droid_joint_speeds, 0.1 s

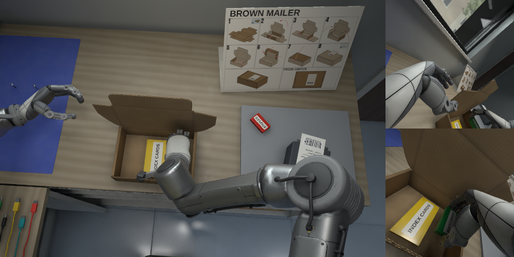R joints 82 36 -117 109 27 -62 123, 615 -51 944, 0 0 -100, 100 -1 0, 70, tips 12 8 134, 25 94 136, 7 95 135, -11 95 131. L joints 31 36 -8 66 117 -62 5, 715 249 1050, -16 -98 -14, -99 16 0, 42, tips 14 -22 134, 25 -80 135, 6 -80 135, -11 -80 131. Torso joints 874. Base. Camera 378 -117 1882, 33 2 -94, 6 -100 0

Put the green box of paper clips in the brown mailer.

[-0.31, -0.16, 0.00, -0.34, -0.21, 0.07, 0.01, 0.47, 0.000, 0.000, 0.000, 0.000, 0.000, 0.000, 0.000, 0.000, 0.000, 0.000, 0.000, 0.000, 0.00, 0.00, 0.01, -0.02, 0.00, -0.01, -0.01, 0.60, 0.000, 0.000, 0.000, 0.000, 0.000, 0.000, 0.000, 0.000, 0.000, 0.000, 0.000, 0.000, 0.001, 0.000, 0.000, 0.00]
